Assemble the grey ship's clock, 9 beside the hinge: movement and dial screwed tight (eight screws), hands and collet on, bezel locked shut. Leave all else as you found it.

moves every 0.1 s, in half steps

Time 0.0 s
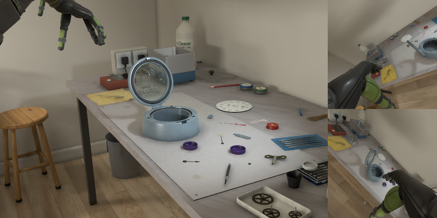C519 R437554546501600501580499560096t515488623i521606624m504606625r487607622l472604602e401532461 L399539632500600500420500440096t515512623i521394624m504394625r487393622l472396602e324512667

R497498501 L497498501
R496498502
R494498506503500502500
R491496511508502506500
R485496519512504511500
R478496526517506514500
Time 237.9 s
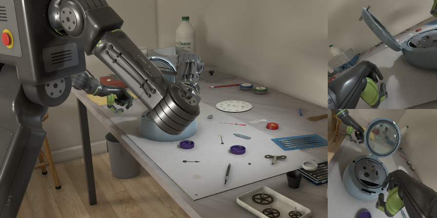C519 R513619566497600504501496600008t518531606i518563608m506544574r490540566l479539559e504582467 L458636625537593499421531447003t517466607i518440607m506457574r490460566l479461559e352571633

R523498451501464503500
R527498453501466503500
R528500451500466500500
R525502452500464500500
R523506451500462500500
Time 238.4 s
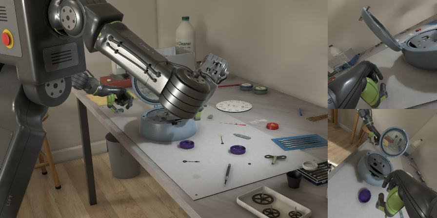C519 R520620553495600503468496595008t518531606i518563608m506544574r490540566l479539559e509569459 L458636624537593499421531447003t517466607i518440607m506457574r490460566l479461559e352571633

R523508451500464500500
R524512449500464500500
R523514451500464500500
R523514451500464500500
R523512451501464498500
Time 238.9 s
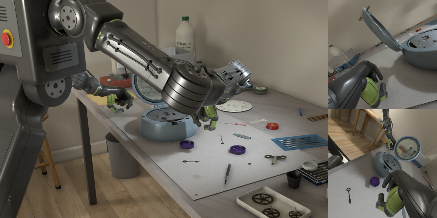C519 R527623539494600502439495579008t518531606i518563608m506544574r490540566l479539559e510566458 L458636624537593499421531447003t517466607i518440607m506457574r490460566l479461559e352571633

R523514451501462498500
R523514451498462499500
R523514451498464499500
R523514451498464499500
R523514451500464500500
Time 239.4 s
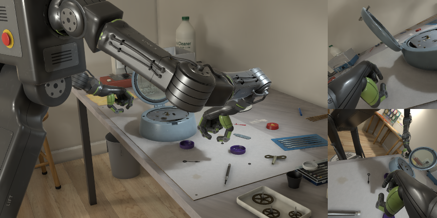C519 R534628526495600500415495553008t518531606i518563608m506544574r490540566l479539559e512566461 L458636624537593499421531447003t517466607i518440607m506457574r490460566l479461559e352571633

R523514451500464500500
R523514451498464499500
R522516452498464499500
R521522454500468500500
R513530470501480498500
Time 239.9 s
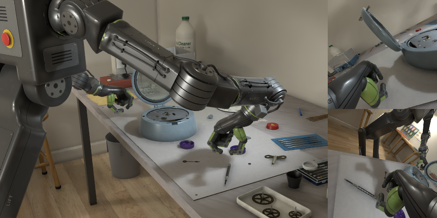C519 R541634513495600499403495525008t518531606i518563608m506544574r490540566l479539559e514567465 L458636624537593499421531447003t517466607i518440607m506457574r490460566l479461559e352571633

R502534489499492497500
R497524498
hold
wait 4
R497496501
hold
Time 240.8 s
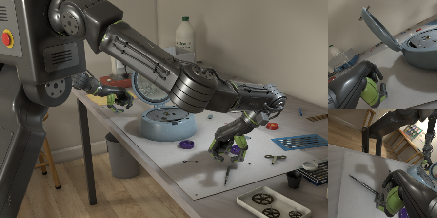C519 R541638512496600498403496523008t518531606i518563608m506544574r490540566l479539559e514569467 L458636624537593499421531447003t517466607i518440607m506457574r490460566l479461559e352571633

hold
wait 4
R499504494499502497500
R501510488499502494500
R501512484499504494500
R502512487
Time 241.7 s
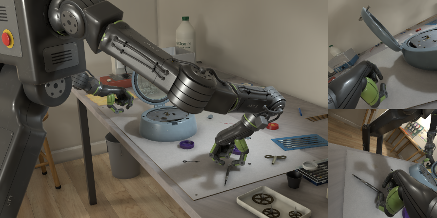C519 R542640510498600498403499525008t518531606i518563608m506544574r490540566l479539559e513569465 L458636624537593499421531447003t517466607i518440607m506457574r490460566l479461559e352571633

R500512493499502497500
R498510499
R497504501
R497500501
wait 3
R498498499
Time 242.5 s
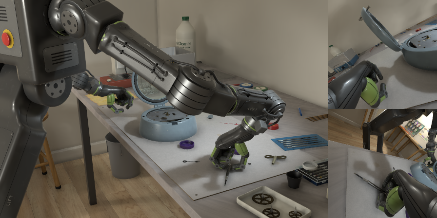C519 R542643509499600497403500526008t518531606i518563608m506544574r490540566l479539559e513570466 L458636624537593499421531447003t517466607i518440607m506457574r490460566l479461559e352571633

R498500499
R497500501
R497500501
R497500501
R498502499
R498502499i499501500
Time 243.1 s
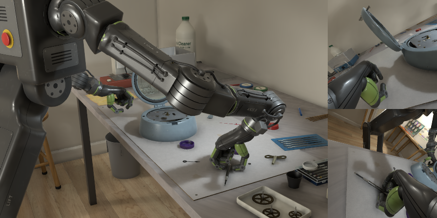C519 R542643509499600497403500526008t518531606i518563607m506544574r490540566l479539559e513570466 L458636624537593499421531447003t517466607i518440607m506457574r490460566l479461559e352571633

R498498499
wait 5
Ri499501501
hold
hold
hold
R497500501
hold
hold
R497500501501500503500
hold
hold
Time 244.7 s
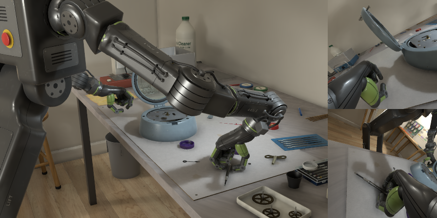C519 R542643509498600498403498526008t518531606i518563607m506544574r490540566l479539559e513570467 L458636624537593499421531447003t517466607i518440607m506457574r490460566l479461559e352571633

Rt499500501i499501502
R497498501
Ri499502502
Ri499502501
Rt500499500
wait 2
Rt500505500i500495500
hold
R498500499
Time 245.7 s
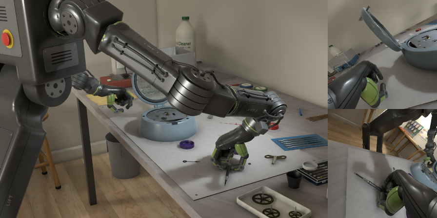C519 R542643509498600498403498526002t517534606i518559608m506544574r490540566l479539559e513570467 L458636625537593499421531447003t517466607i518440607m506457574r490460566l479461559e352571633

R498500499i500495500
Rt500501500
Rt500497500i500495500
Ri500495500
R498500499500500500500t501500500i500499500
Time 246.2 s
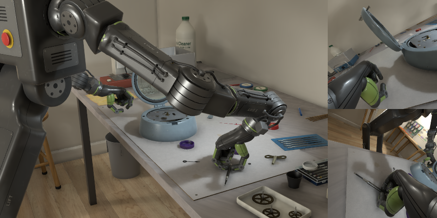C519 R542643509498600498403498526000t517533606i519553608m506544574r490540566l479539559e513570467 L458636625537593499421531447003t517466607i518440607m506457574r490460566l479461559e352571633

Rt501504499i501499499m500500499r500500499l500500499
Rt501506497i501497497m500500497r500500497l500500497
Rt500505498l501500497
Rt500505498i500496498m500500497r500500497
Rt500504499m500500497r500500497l501501498
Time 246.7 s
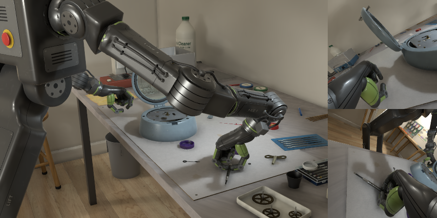C519 R542643509498600498403498526000t518536605i519553607m507544570r490540562l479539556e513570467 L458636624537593499421531447003t517466607i518440607m506457574r490460566l479461559e352571633

Rm500500497l500500498
Rm500500497r500500497l500500498
Rm500500497l500500498
Rm500500497r500501497l500501498
hold
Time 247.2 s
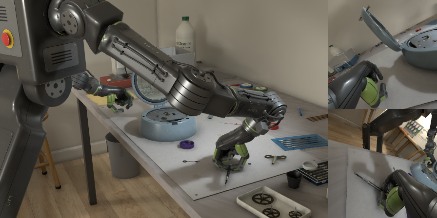C519 R542643509498600498403498526000t518536606i519553607m507544565r490541558l479540553e513570467 L458636624537593499421531447003t517466607i518440607m506457574r490460566l479461559e352571633

Rm500500497r500501498l500501498
hold
hold
Rm500501499r500501499l500501500
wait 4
R497496501503500499500
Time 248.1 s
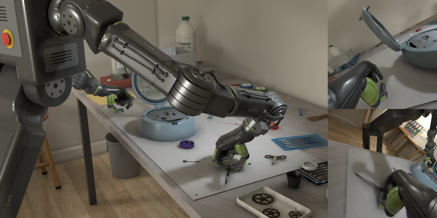C519 R542643509498600498403498526000t518536606i519553607m507545562r490542556l478542551e513570467 L458636624537593499421531447003t517466607i518440607m506457574r490460566l479461559e352571633

R497494501504500498500
R498492499505500496500
R498490499505500496500
R497490501504500498500
R497490501506500499500
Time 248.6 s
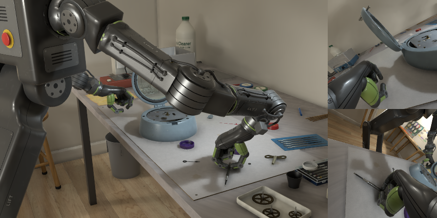C519 R542642510500600502403499525000t518536606i519554607m507545562r490542556l478542551e512569464 L458636624537593499421531447003t517466607i518440607m506457574r490460566l479461559e352571633

R497488498507500497500
R498486496509500497500
R498486496512500496500
R498484496512500496500
R497484498512500496500
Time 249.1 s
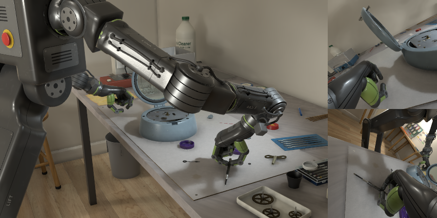C519 R542639509503599511403500525000t518536606i519554607m507545562r490542556l478542551e511566459 L458636624537593499421531447003t517466607i518440607m506457574r490460566l479461559e352571633

R497484498512500496500
R498484496511500498500
R498484496511500498500
R498484496512500496500
R495484497512500496500
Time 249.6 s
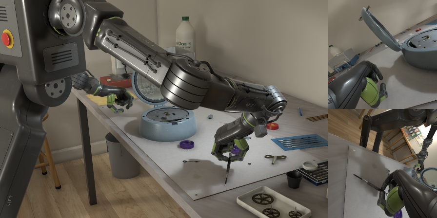C519 R542635509506597522403500525000t518536606i519554607m507545562r490542556l478542551e509562454 L458636624537593499421531447003t517466607i518440607m506457574r490460566l479461559e352571633

R497484498514500497500
R498486496511500498500
R497490498506500499500
hold
hold
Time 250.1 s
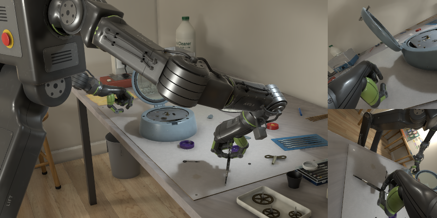C519 R541633509507595529403500525000t518536606i519554607m507545562r490542556l478542551e508560451 L458636624537593499421531447003t517466607i518440607m506457574r490460566l479461559e352571633

hold
R493476524513510494500
R490454551524518489500
R486446560527520489500t500504498i501495497r499501499
R487446563529520488500
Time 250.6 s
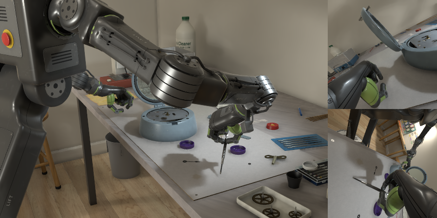C519 R540624520518589543407501537000t518536606i519554607m507545562r490543556l478542551e505558446 L458636624537593499421531447003t517466607i518440607m506457574r490460566l479461559e352571633

R488446562529520488500e467516478
R486448560529520488500e466520479
R483452558529520486500
R477456557526520483500
R475458555524520482500
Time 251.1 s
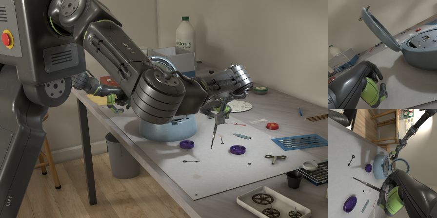C519 R536610537538572558416501554000t518536606i519554607m507545562r490543556l478542551e495564441 L458636624537593499421531447003t517466607i518440607m506457574r490460566l479461559e352571633

R475460555525520481500
R474460557527520482500
R474462557525518481500e472522498
R474464557525518481500e482518502
R471468558525520481500e483526508
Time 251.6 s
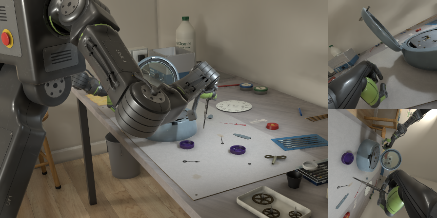C519 R531600553561549563428501569000t518536606i519554607m507545562r490543556l478542551e487571440 L458636624537593499421531447003t517466607i518440607m506457574r490460566l479461559e352571633

R468476558523520479500e473546518
R464482560522520478500e449578540
R462490561521520476500e417606563
R461494563519520474500e396610580
R461496563518520473500e390592590
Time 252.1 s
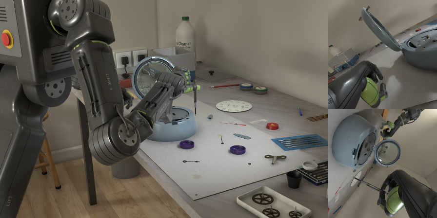C519 R522596569580521556442500582000t518536606i519554607m507545562r490543556l478542551e470593453 L458636624537593499421531447003t517466607i518440607m506457574r490460566l479461559e352571633

R464496558517518475500e396568587
R475510541511512483500e429536556
R487518520506506492500
R495514504
hold
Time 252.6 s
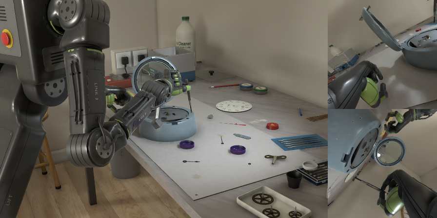C519 R518598576586509551449500586000t518536606i519554607m507545562r490543556l478542551e454603466 L458636625537593499421531447003t517466607i518440607m506457574r490460566l479461559e352571633

hold
hold
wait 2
R501500498
R502500497
hold
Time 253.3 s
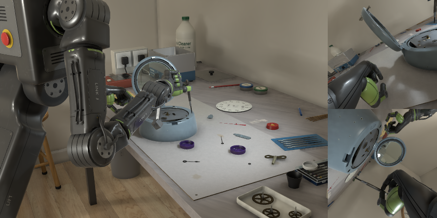C519 R518598576586509551449500586000t518536606i519554607m507545562r490543556l478542551e455602466 L458636625537593499421531447003t517466607i518440607m506457574r490460566l479461559e352571633

hold
hold
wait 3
R494502498493500510500
R491506496489500519500
R492508497491500518500
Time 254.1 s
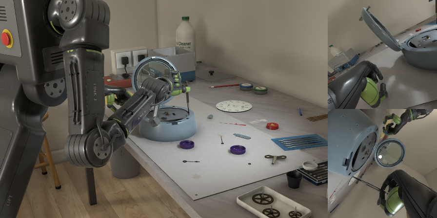C519 R517600576585519550449499586000t518536606i519554607m507545562r490543556l478542551e452603468 L458636625537593499421531447003t517466607i518440607m506457574r490460566l479461559e352571633

R497508498
R499506497498500503500
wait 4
R500498500
hold
hold
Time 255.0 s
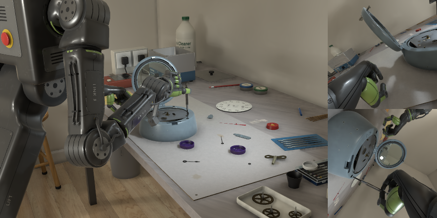C519 R517601576584522550449500586000t518536606i519554607m507545562r490543556l478542551e452604469 L458636625537593499421531447003t517466607i518440607m506457574r490460566l479461559e352571633

hold
R498500499
R498504499
R498508499
R499510497
R499510497
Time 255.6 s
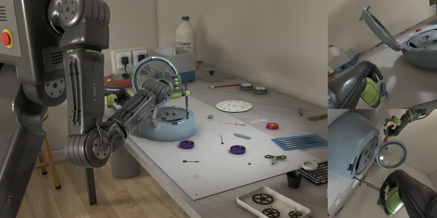C519 R517603576584522550449499586000t518536606i519554607m507545562r490543556l478542551e452603468 L458636625537593499421531447003t517466607i518440607m506457574r490460566l479461559e352571633

R501510498
R500508500
R498508499
R498508499
R499510497
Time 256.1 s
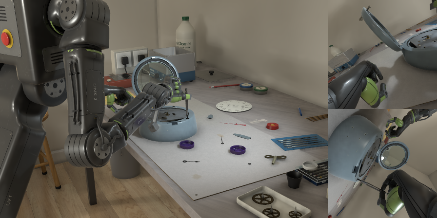C519 R517606576584522550449499586000t518536606i519554607m507545562r490543556l478542551e452603467 L458636625537593499421531447003t517466607i518440607m506457574r490460566l479461559e352571633

R499510497
R498508499
R500508500
R500508500
R500508500
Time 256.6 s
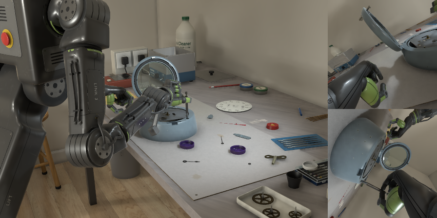C519 R517609576584522550449499586000t518536606i519554607m507545562r490543556l478542551e453603466 L458636625537593499421531447003t517466607i518440607m506457574r490460566l479461559e352571633

R498510499
R499510497
R499508497
R498508499
R498510499
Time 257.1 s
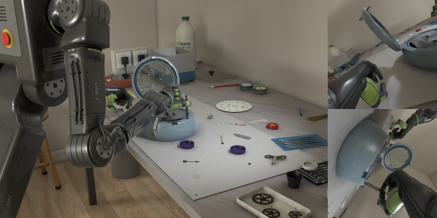C519 R517612576584522550449500586000t518536606i519554607m507545562r490543556l478542551e454602465 L458636625537593499421531447003t517466607i518440607m506457574r490460566l479461559e352571633

R500510500
R500508500
R500508500
R499508497
R499508497
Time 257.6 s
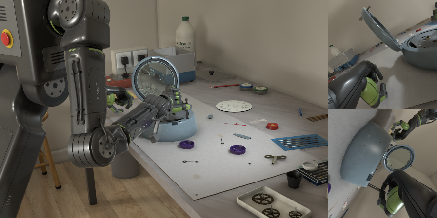C519 R517615576584522550449499586000t518536606i519554607m507545562r490543556l478542551e455602465 L458636625537593499421531447003t517466607i518440607m506457574r490460566l479461559e352571633

R498510499
R498510499
R500508500
R500506500
hold
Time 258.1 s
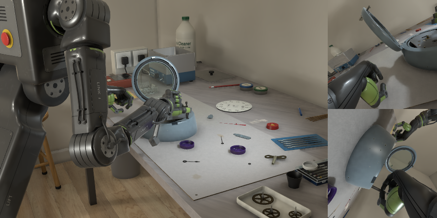C519 R517617576584522550449499586000t517536606i519554607m507545562r490543556l478542551e456602464 L458636625537593499421531447003t517466607i518440607m506457574r490460566l479461559e352571633

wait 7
Rt500502499i501496498
Rt500501500i500499500
R499498497t500498500i500502500
Rt500496502i499504500
Rt500492500i499510499m500499502r500499501l500499501
Rt500495500i499509500m500499506r500499502l500500503
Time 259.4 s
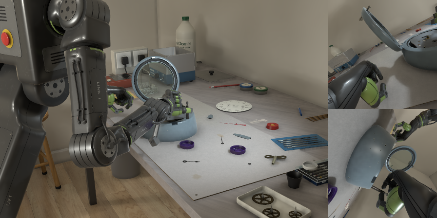C519 R517617576584522550449499586007t517530606i518561607m507544564r490542556l478541552e456601464 L458636625537593499421531447003t517466607i518440607m506457574r490460566l479461559e352571633

Rm500498507r500498506l500499504
Rt500499500m500499507r500499504l501498506
Rm500500506
Rr501498503l501500502
Rr501498503l501500502
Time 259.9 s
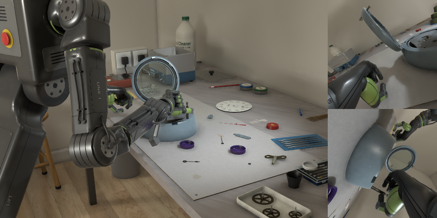C519 R517617576584522550449499586010t517529606i518564607m507543573r490540563l478540558e456601464 L458636625537593499421531447003t517466607i518440607m506457574r490460566l479461559e352571633

Rr500499503
hold
Rr500501501
Rr500501501
Rr500501501
Re514496493
Re527492489
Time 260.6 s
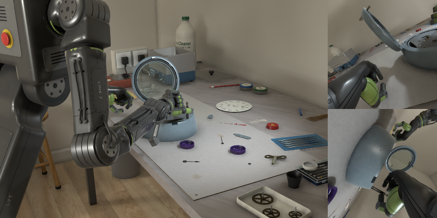C519 R517617576584522550449500586010t517529606i518564607m507543574r490540566l479540559e457601463 L458636625537593499421531447003t517466607i518440607m506457574r490460566l479461559e352571633

Re528492487
Re526492491
Re523492491
Re523492491
Re522492493
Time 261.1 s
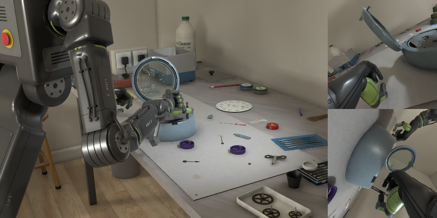C519 R517617576584522550449500586010t517529606i518564607m507543574r490540566l479540559e464599461 L458636625537593499421531447003t517466607i518440607m506457574r490460566l479461559e352571633

Re522492493
Re522490493
R498498499e522490493
R490496493e507492490
R479492488e487496487
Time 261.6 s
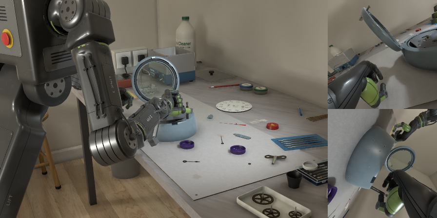C519 R516617575584522550449500586010t517529606i518564607m507543574r490540566l479540559e468597459 L458636625537593499421531447003t517466607i518440607m506457574r490460566l479461559e352571633

R474482485496508509500e481500489
R479474488492518519500e486504500
R486472493492522523500
R494472498491522525500
R499474502488524526500
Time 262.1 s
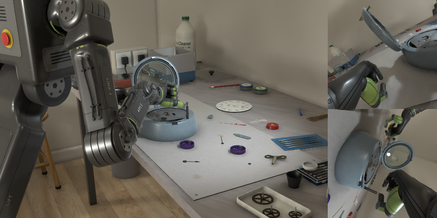C519 R512611572585541533465498594010t517529606i518564607m507543574r490540566l479540559e465598460 L458636625537593499421531447003t517466607i518440607m506457574r490460566l479461559e352571633

R500474500488524526500
R500480500492524526500
R500486500498526525500
R502490501499528523500e482522555
R503492502499528523500e487520556
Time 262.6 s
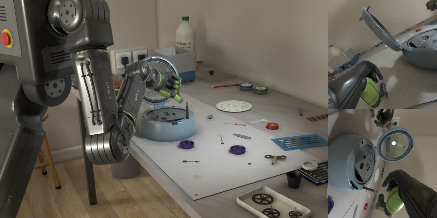C519 R512608572578562511489497599010t517529606i518564607m507543574r490540566l479540559e463605474 L458636625537593499421531447003t517466607i518440607m506457574r490460566l479461559e352571633

R503494502502528523500e483518558
R504496501502530523500e491514554
R504496501502528523500e508508549
R506496502502528523500e518504545
R506496502502528523500e522502543
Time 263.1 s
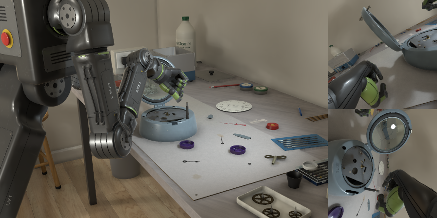C519 R513608572563577493517495598010t517529606i518564607m507543574r490540566l479540559e463608488 L458636625537593499421531447003t517466607i518440607m506457574r490460566l479461559e352571633

R504496501503528521500e524500540
R506496499504528522500e523500534
R506494499507530522500e522498532
R506494499510530521500e521496526
R506496499510528521500e521496523
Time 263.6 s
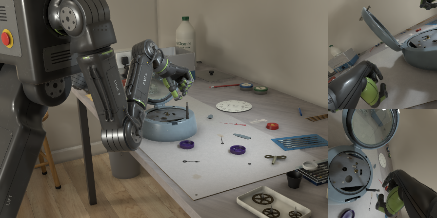C519 R514608572542589484544496590010t517529606i518564607m507543574r490540566l479540559e469607497 L458636625537593499421531447003t517466607i518440607m506457574r490460566l479461559e352571633

R506496499511528519500e518496519
R506496499511528519500e519494515
R506498499512528518500e517494511
R506498499515528517500e516496508
R504496498515528517500e516496506
